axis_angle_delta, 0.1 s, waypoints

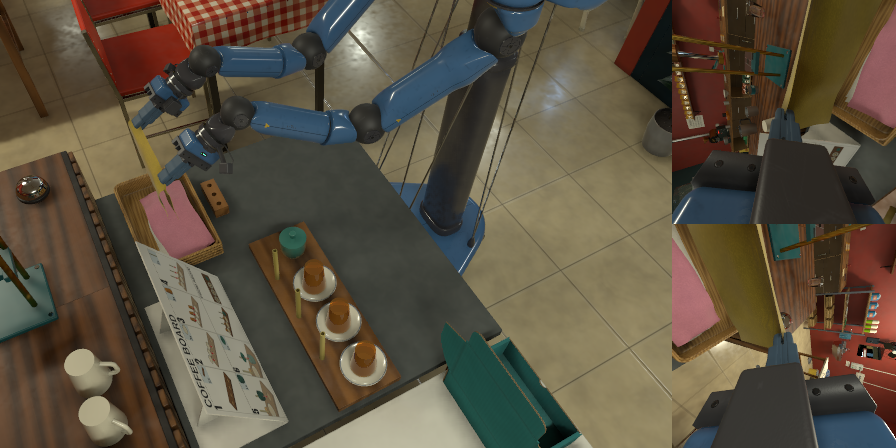R 848 -123 1088, 84 0 -54, 54 1 84, 2. L 847 74 1087, 84 0 -54, -54 -1 -84, 2. Base. Camera 949 1028 2130, -30 -51 -81, -88 47 3

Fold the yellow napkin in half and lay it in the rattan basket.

right position: 5.3 0.1 0.7; rotation: 0.02 -1.00 0.02 3.5; gripper: 0.0
left position: 5.4 0.0 0.8; rotation: 0.16 -0.99 0.00 2.5; gripper: 0.0
base: 0.0 0.0 0.0
